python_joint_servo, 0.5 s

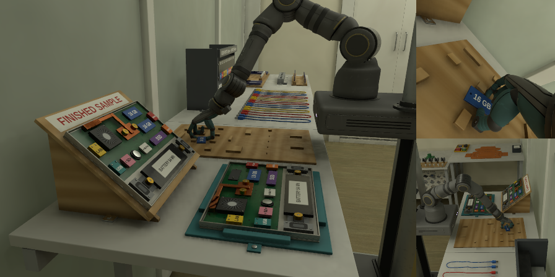R joints 19 56 32 106 -129 27 116, 540 79 766, 0 0 -100, 100 1 0, 16, tips 14 19 91, 14 58 92, 6 36 57. Torso joints 558. Base. Camera 254 1166 1124, 22 -93 -30, -97 -23 -1
arm.servo_j([0.331, 0.980, 0.560, 1.853, -2.260, 0.464, 2.025])
arm.gripper.move(0.016)
arm.move_thumb(0.014, 0.019, 0.091)
arm.move_index(0.014, 0.058, 0.092)
arm.move_middle(0.006, 0.036, 0.057)
torso.move(0.558)
base.move(0.000, 0.000, 0.000)

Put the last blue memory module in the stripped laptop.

arm.servo_j([0.251, 0.883, 0.499, 1.850, -1.992, 0.402, 1.846])
arm.gripper.move(0.000)
arm.move_thumb(0.015, 0.029, 0.088)
arm.move_index(0.016, 0.047, 0.088)
arm.move_middle(0.006, 0.038, 0.054)
